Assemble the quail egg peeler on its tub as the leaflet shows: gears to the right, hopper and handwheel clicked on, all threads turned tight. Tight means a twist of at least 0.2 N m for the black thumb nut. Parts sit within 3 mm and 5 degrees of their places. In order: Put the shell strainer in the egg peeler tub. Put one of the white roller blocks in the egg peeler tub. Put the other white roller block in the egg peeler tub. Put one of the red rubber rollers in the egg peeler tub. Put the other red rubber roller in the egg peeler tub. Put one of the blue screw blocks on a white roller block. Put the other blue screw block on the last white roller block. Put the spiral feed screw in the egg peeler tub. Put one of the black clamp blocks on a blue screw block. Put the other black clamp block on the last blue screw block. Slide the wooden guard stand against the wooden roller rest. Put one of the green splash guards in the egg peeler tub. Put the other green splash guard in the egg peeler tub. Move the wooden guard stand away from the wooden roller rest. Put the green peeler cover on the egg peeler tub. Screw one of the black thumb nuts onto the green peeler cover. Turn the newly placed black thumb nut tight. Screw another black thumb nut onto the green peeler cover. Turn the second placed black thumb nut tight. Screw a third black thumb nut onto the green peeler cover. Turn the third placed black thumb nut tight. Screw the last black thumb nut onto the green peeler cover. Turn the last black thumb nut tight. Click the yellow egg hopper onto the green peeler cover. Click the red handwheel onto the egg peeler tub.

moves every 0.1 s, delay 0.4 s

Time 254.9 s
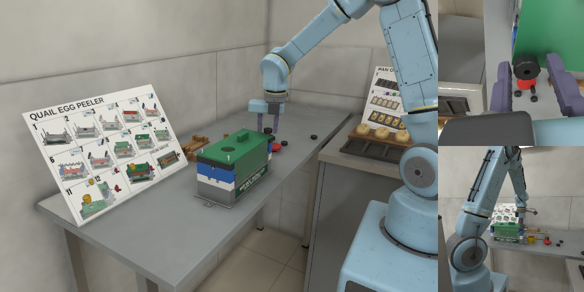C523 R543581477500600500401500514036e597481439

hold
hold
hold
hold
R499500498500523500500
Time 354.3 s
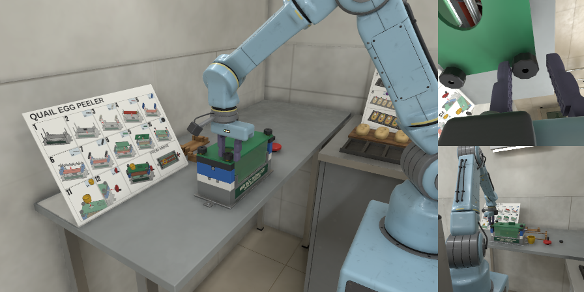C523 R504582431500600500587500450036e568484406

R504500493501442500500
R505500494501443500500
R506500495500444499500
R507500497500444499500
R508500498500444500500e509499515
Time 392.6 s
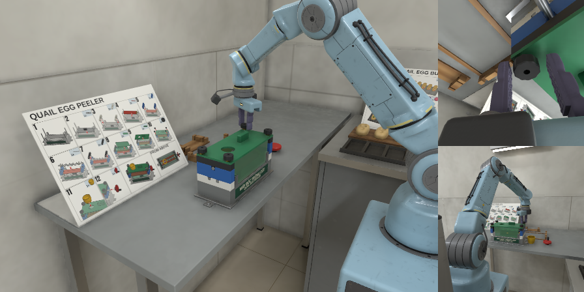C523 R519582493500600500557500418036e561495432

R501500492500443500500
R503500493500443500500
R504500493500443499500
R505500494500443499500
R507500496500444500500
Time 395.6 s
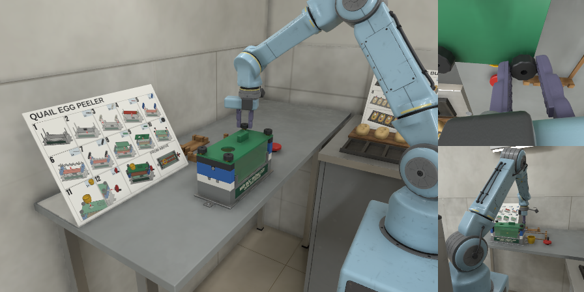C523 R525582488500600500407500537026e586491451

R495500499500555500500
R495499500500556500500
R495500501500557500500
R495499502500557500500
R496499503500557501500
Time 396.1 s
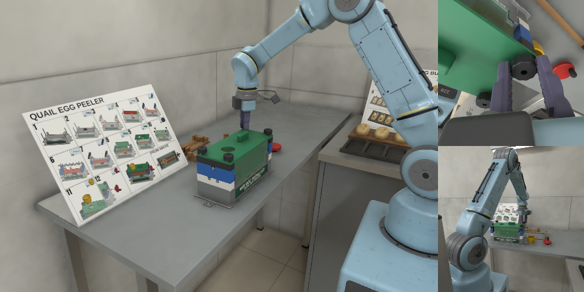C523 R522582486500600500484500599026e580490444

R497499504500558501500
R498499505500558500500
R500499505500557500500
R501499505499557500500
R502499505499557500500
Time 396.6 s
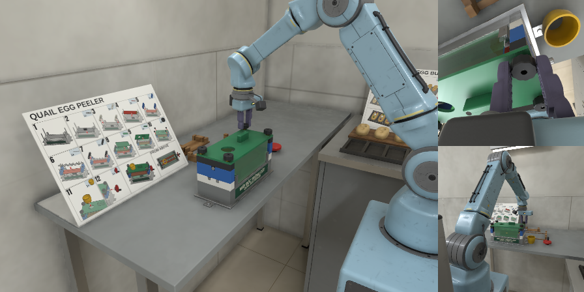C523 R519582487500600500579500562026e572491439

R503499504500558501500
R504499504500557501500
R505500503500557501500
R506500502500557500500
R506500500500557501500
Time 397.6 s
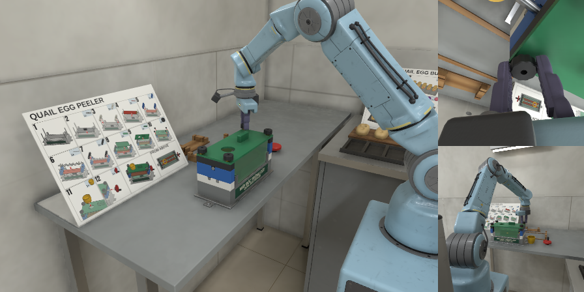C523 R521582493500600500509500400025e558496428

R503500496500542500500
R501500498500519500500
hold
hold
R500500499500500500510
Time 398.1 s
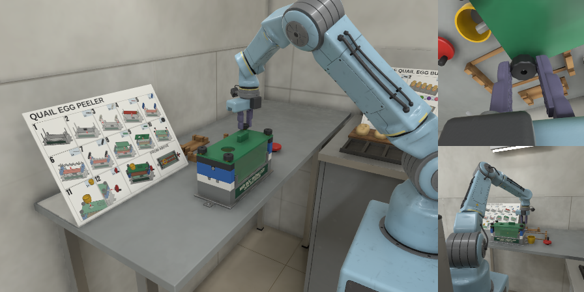C523 R524582491500600500418500443025e550499420

hold
hold
hold
R499500500499494500500
R499500503499473500500
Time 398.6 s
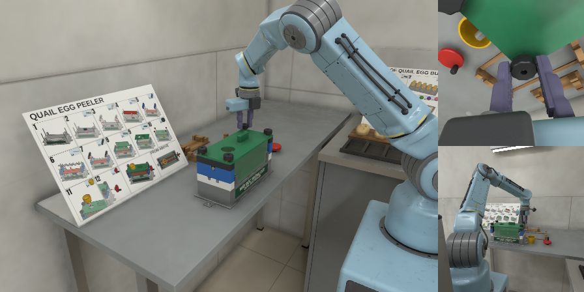C523 R524582491500600500413500451028e549500419

R498500507500453500500
R496500507500444500500
R494499504500443500500
R492499502500442500500
R492500500500443500500
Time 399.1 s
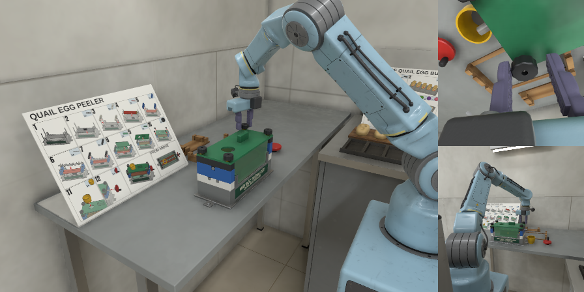C523 R524582492500600500429500429036e550499421

R492500499500444500500
R493499497500444500500
R494500495500443500500
R495500494500444500500
R496500493500443500500
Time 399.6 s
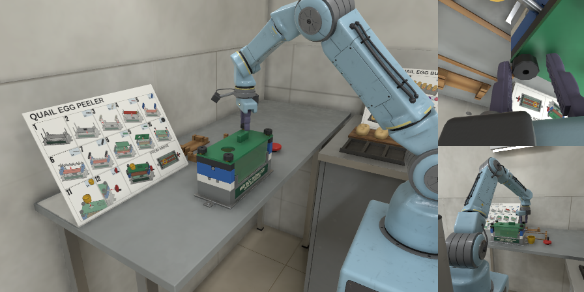C523 R520582493500600500529500404036e558496429

R497500493500443499500
R499500492501444499500
R501500492500444500500
R503500493500444500500
R505500494500444500500
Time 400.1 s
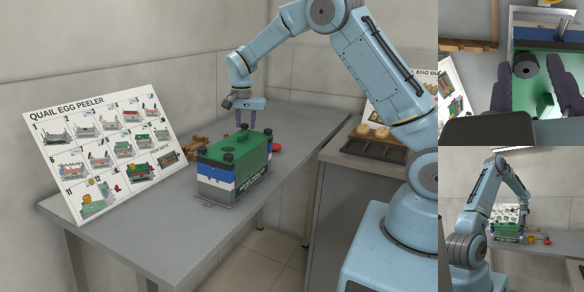C523 R518582490500600500598500480036e565493435

R505500494500444500500
R507500495500443500500
R507500497500442499500
R508500499500443499500
R508500501500445500500
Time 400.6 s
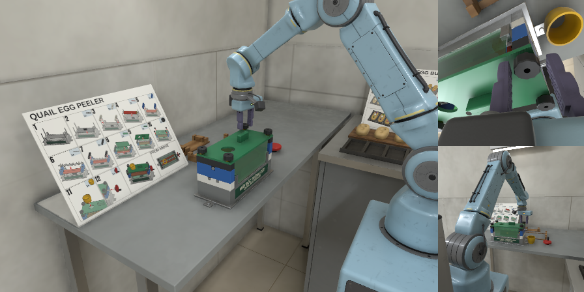C523 R519582486500600500565500576036e573491439

R507500502500446500500
R506500503500446500500
R506501504500447500500
R505500506500446500500
R504500507500446500500
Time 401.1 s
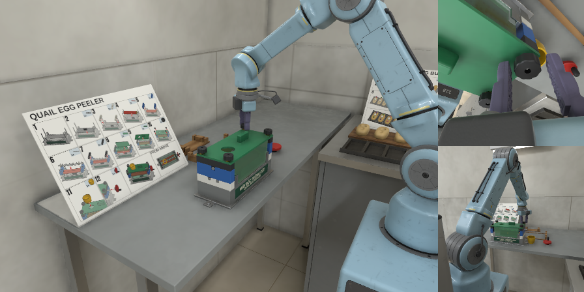C523 R523582485500600500465500593036e580489444

R500500507500445500500
R497500507500446499464
R497500505500463499500
R498501503500484500500
R499500501
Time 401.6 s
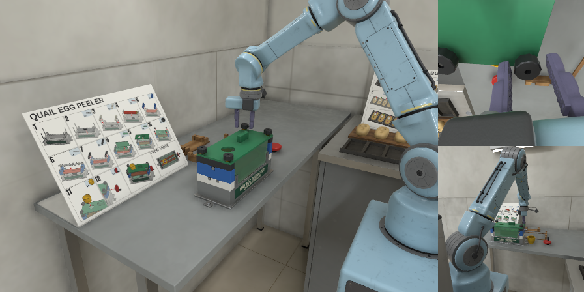C523 R526582488500600500402500518036e587490451

hold
hold
R499500498500523501500
R499500496500546501500
R498500495500554501500
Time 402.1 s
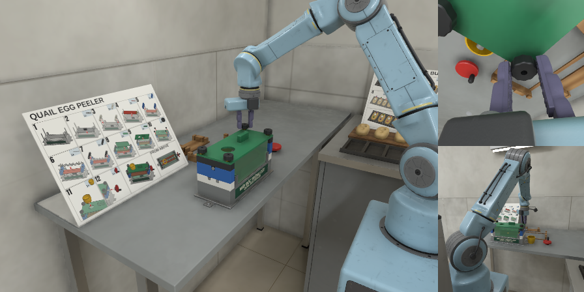C523 R525582490500600500403500474025e589493455

R498500495500555501500
R497500496500555501500
R496500497501555501500
R496500497501555500500
R496500498501555500500
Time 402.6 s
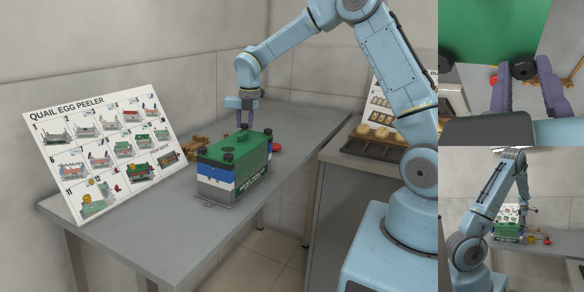C523 R524582488500600499407500537025e586491451

R495500499500556500500
R496500500500556500500
R496500501500557500500
R496500502500557500500
R497500503500557500500
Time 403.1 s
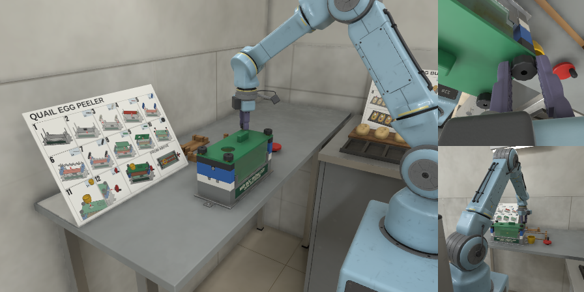C523 R522582486500600500483500599025e580490444

R498500504500557500500
R499500504500558500500
R500500504500557500500
R501500504499557500500
R502500504499557501500
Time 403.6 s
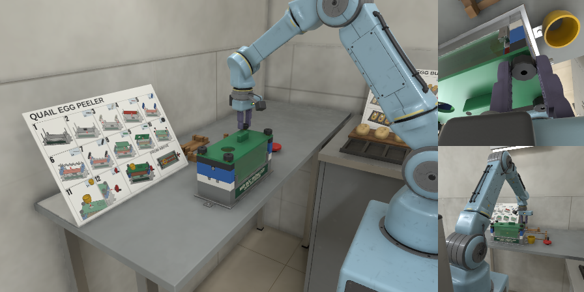C523 R519582488500600500579500562025e572491439

R503500503500558501500
R504500503500557501500
R505500502500557501500
R505500501500557501500
R505500500500557501500
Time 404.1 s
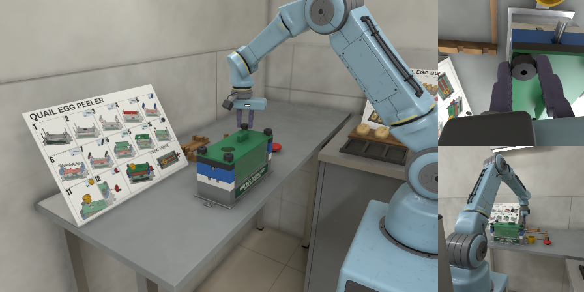C523 R519582491500600500592500460025e565493434

R505500499500556501500
R505500498500557500500e489505488
R505500497499558500500e488506487
R504500496500557501500
R504500495500557501500
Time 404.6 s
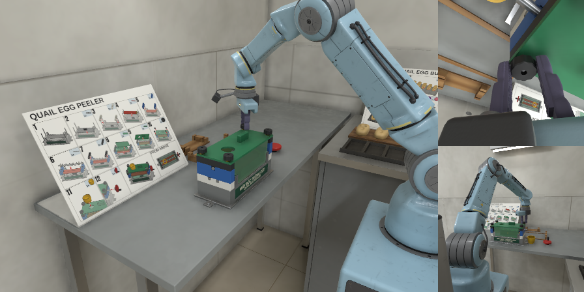C523 R522582493500600500509500400025e558496428

R502500496500542501500
R501500498500520500500
hold
hold
R499500500500499500510
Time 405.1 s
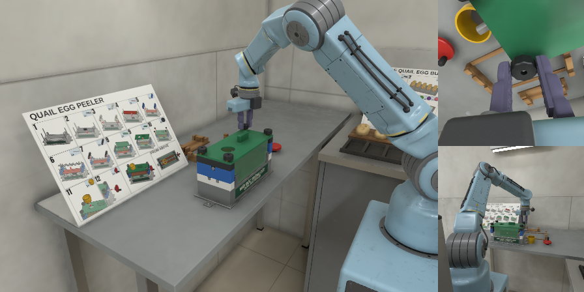C523 R524582491500600500418500443025e551499421

hold
hold
R499500500
R499500501500494500500
R499500504500474500500
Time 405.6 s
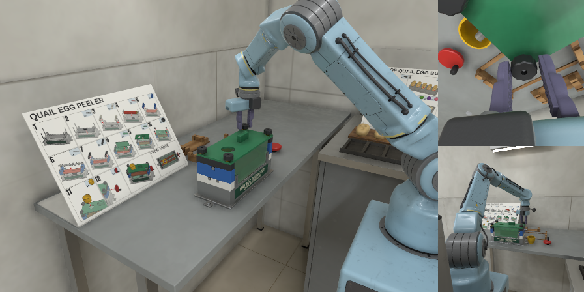C523 R524582491500600500413500450033e549500419

R498500506500453500500
R496500506500444500500
R494500504500443500500
R492500502500442500500
R492500500500443500500
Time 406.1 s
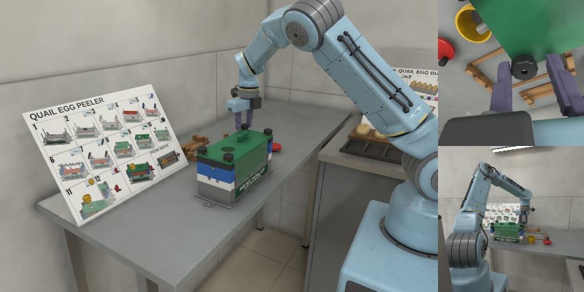C523 R524582492500600500429500430036e550500421

R492499499500444499500
R492499497500443499500
R494500495500443500500
R495500494500443500500
R496500493500444500500
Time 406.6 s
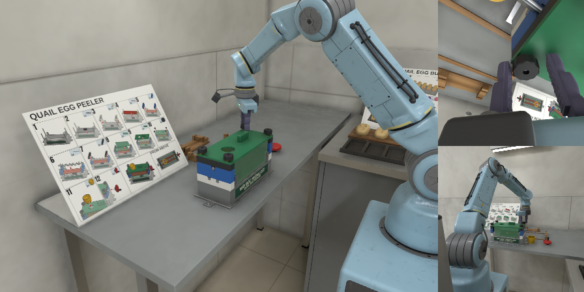C523 R521582493500600500528500404036e559496429

R497501492500444499500
R500500492500443499500
R501499493500443500500
R503500493500443500500
R504501493500443500500
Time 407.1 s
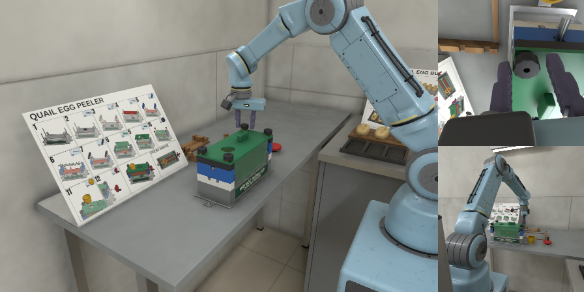C523 R518582490500600500598500479036e565493435

R505500494500444500500
R507499496500443500500
R508500497500443500500
R508500499501443500500
R508500500501445499500
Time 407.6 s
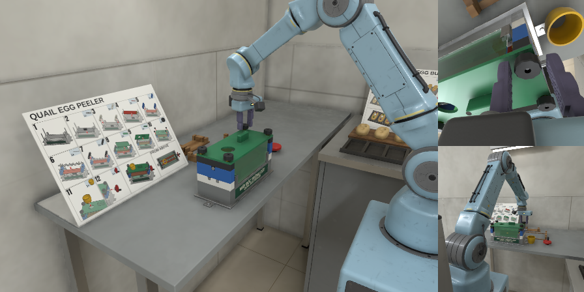C523 R519582486500600500564500576036e572491439

R507500502500446499500
R506500504500445500500
R506500505500446500500
R505500505500447499500
R503501506500446499500
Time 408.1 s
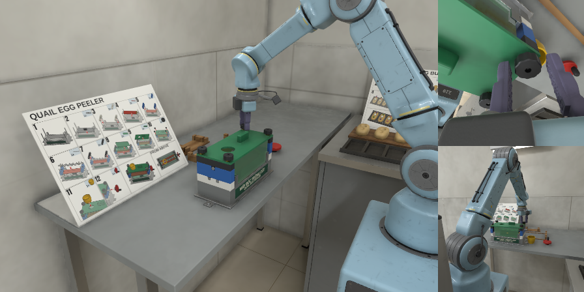C523 R523582485500600500465500594036e580489444

R500501507499446500500
R498500507499447500464
R497500506500462500500
R498500503500483500500
hold
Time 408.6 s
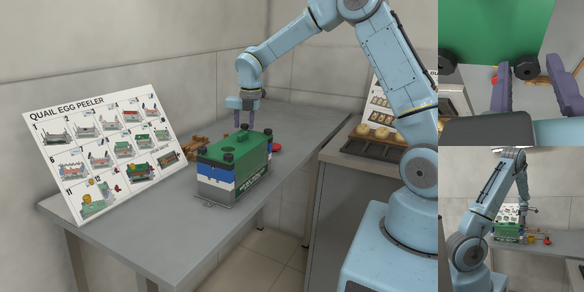C523 R525582488500600500402500519036e587491451

hold
hold
R500500498500524500500
R499500495500547501500
R498500494501555501500
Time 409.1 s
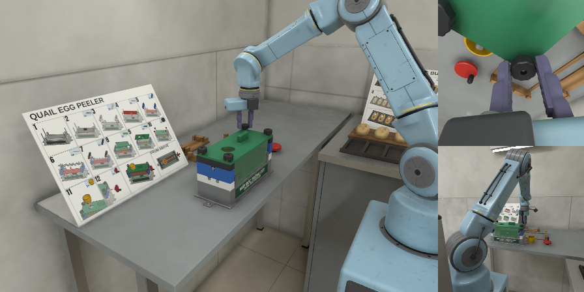C523 R525582490500600500404500473025e589493455

R498500495501554500500
R497500495500555501500
R496500496500554501500
R496500497500554501500
R495500498500554500500
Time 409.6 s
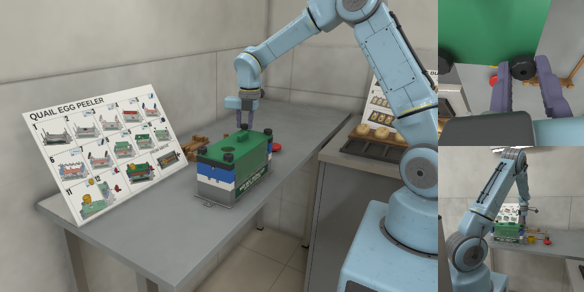C523 R524582488500600500407500537025e586491451

R495500499500556500500
R495500500500556500500
R495500501500557500500
R495500502500557500500
R496500503500558500500
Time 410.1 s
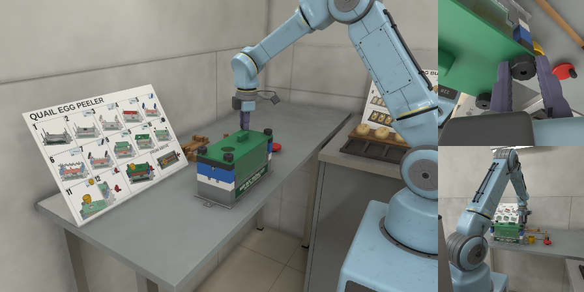C523 R522582486500600500483500599025e580490444

R497500504500557500500
R498500504500557500500
R499500504500558501500
R500500504500557501500
R501500504500556500500e490504494
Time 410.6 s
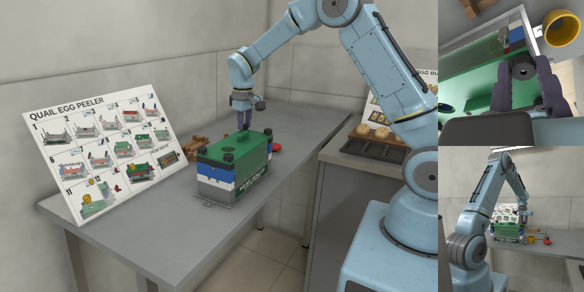C523 R519582488500600500579500562025e572491439

R502500504499557500500e490504494
R503500503499558501500
R503500502500547501500
R502500501500532501500
R502500500500522501500
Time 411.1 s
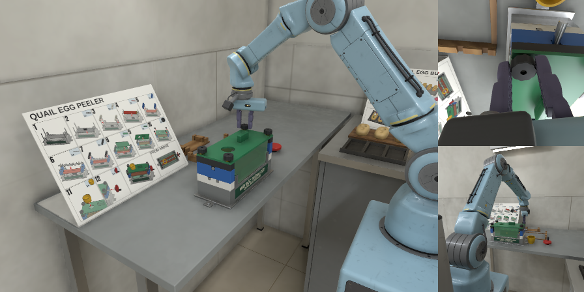C523 R519582491500600500592500460025e566493435

R501500499500519501500
R501500499500518501500
R501500499500519501500
R502500499500529501500
R504500499500544501500
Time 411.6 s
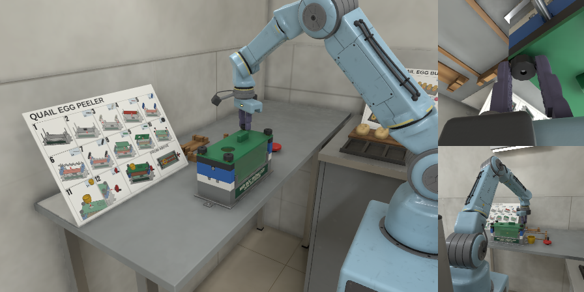C523 R520582492500600500545500411025e561495431

R505500498500554501500
R505500497500557501500
R505500496500557500500
R504500496500556500500
R502500496500542500500
